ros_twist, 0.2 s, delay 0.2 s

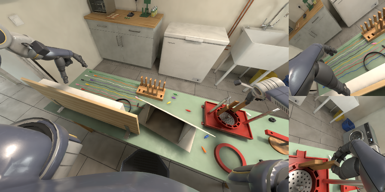R 525 -580 957, -13 -22 -97, 76 -64 5, 7, tips 15 36 124, 24 58 125, 7 58 125, -10 43 56, -22 42 51. L 402 380 1172, 0 0 -100, -98 18 0, 96, tips 15 12 123, 23 -106 124, 6 -106 125, -10 -40 66, -21 -39 60. Base. Camera 105 11 1469, 58 9 -81, 15 -99 0

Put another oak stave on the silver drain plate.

right_twist: {linear: {x: -0.004, y: 0.010, z: -0.007}, angular: {x: 0.01, y: -0.06, z: -0.15}}
right_gripper: {position: 0.000}
right_thumb: {thumb_x: 0.000, thumb_y: 0.000, thumb_z: 0.000}
right_index: {index_x: 0.000, index_y: 0.000, index_z: 0.000}
right_middle: {middle_x: 0.000, middle_y: 0.000, middle_z: 0.000}
right_ring: {ring_x: 0.000, ring_y: 0.000, ring_z: 0.000}
right_little: {little_x: 0.000, little_y: 0.000, little_z: 0.000}
left_twist: {linear: {x: 0.000, y: 0.000, z: 0.000}, angular: {x: 0.00, y: 0.00, z: 0.00}}
left_gripper: {position: 0.096}
left_thumb: {thumb_x: 0.000, thumb_y: 0.000, thumb_z: 0.000}
left_index: {index_x: 0.000, index_y: 0.000, index_z: 0.000}
left_middle: {middle_x: 0.000, middle_y: 0.000, middle_z: 0.000}
left_ring: {ring_x: 0.000, ring_y: 0.000, ring_z: 0.000}
left_little: {little_x: 0.000, little_y: 0.000, little_z: 0.000}
cmd_vel: {linear: {x: 0.000, y: 0.000}, angular: {z: 0.00}}
